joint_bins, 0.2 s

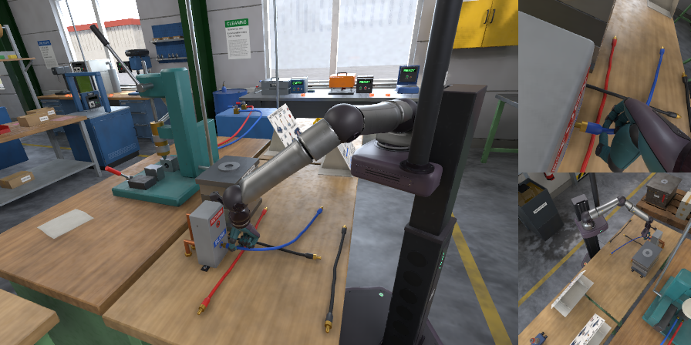R joints -88 82 -39 55 30 61 143, 315 557 51, 8 41 -91, 17 -90 -40, 0, tips 18 35 106, 19 54 108, 7 45 62, -10 43 56, -22 42 51. Torso joints 861. Base. Camera -277 968 664, 67 -61 -42, -69 -72 -6

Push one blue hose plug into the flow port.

132 131 128 120 127 132 128 0 128 128 128 128 128 128 128 128 128 128 128 128 128 128 128 128 128 128 128
